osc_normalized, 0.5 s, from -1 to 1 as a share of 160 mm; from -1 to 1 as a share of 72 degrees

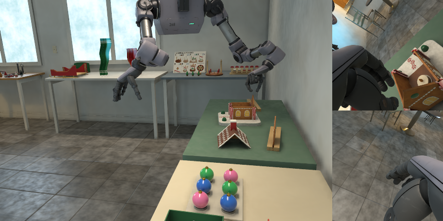R 571 -423 1040, 17 -1 -99, -57 -82 -9, 96, tips 15 -12 123, 26 105 124, 5 106 125, -16 106 122, -40 102 103. L 412 298 981, 23 -18 -96, 37 92 -8, 18, tips 15 -30 124, 22 -63 125, 5 -63 125, -11 -40 62, -27 -39 55. Base. Camera 1756 -551 1299, -94 24 -26, 26 97 -5

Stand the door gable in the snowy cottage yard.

[0.000, 0.000, 0.000, 0.000, 0.000, 0.000, -1.00, 0.000, 0.000, 0.000, 0.000, 0.000, 0.000, 0.000, 0.000, 0.000, 0.000, 0.000, 0.000, 0.000, 0.000, 0.000, 0.277, 0.007, 0.029, 0.003, 0.091, 0.421, 0.66, 0.000, -0.006, 0.000, 0.000, 0.000, 0.000, 0.000, 0.000, 0.000, 0.002, -0.003, 0.015, 0.001, 0.005, 0.019, 0.000, 0.000, 0.000]
